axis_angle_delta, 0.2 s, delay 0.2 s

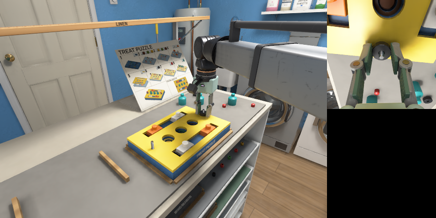R 674 -366 67, 0 0 -100, 99 16 0, 29. Camera 355 143 387, 64 -61 -46, -71 -71 -4

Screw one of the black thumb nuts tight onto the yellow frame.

rotation: 0.00 0.00 -1.00 56.8; gripper: 2.2
